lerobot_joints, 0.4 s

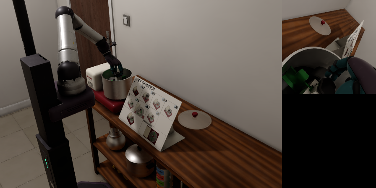R joints -62 51 -32 90 -10 62 121, 479 211 233, -1 0 -100, 20 -98 0, 50, tips 16 15 124, 24 80 126, 6 80 126, -10 40 64, -21 38 58. Torso joints 836. Base. Camera -463 -1246 1054, 54 68 -50, 77 -63 -3
{"j1.pos": -61.6, "j2.pos": 51.0, "j3.pos": -31.8, "j4.pos": 89.7, "j5.pos": -10.0, "j6.pos": 61.5, "j7.pos": 120.8, "grip.pos": 52, "thumb_x.pos": 15.5, "thumb_y.pos": 14.8, "thumb_z.pos": 124.2, "index_x.pos": 24.1, "index_y.pos": 79.6, "index_z.pos": 125.7, "middle_x.pos": 5.8, "middle_y.pos": 79.5, "middle_z.pos": 125.8, "ring_x.pos": -10.0, "ring_y.pos": 39.8, "ring_z.pos": 63.6, "little_x.pos": -21.2, "little_y.pos": 38.2, "little_z.pos": 57.5, "t1.pos": 835.6, "forward.pos": 0.0, "left.pos": 0.0, "turn_left.pos": 0.0}

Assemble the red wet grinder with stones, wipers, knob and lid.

{"j1.pos": -66.5, "j2.pos": 40.2, "j3.pos": -35.4, "j4.pos": 114.1, "j5.pos": -41.0, "j6.pos": 15.7, "j7.pos": 98.4, "grip.pos": 52, "thumb_x.pos": 15.6, "thumb_y.pos": 14.1, "thumb_z.pos": 125.0, "index_x.pos": 23.6, "index_y.pos": 79.5, "index_z.pos": 125.6, "middle_x.pos": 5.8, "middle_y.pos": 79.8, "middle_z.pos": 125.8, "ring_x.pos": -10.0, "ring_y.pos": 39.8, "ring_z.pos": 65.8, "little_x.pos": -21.3, "little_y.pos": 38.8, "little_z.pos": 59.3, "t1.pos": 835.1, "forward.pos": -0.1, "left.pos": -0.1, "turn_left.pos": 0.0}
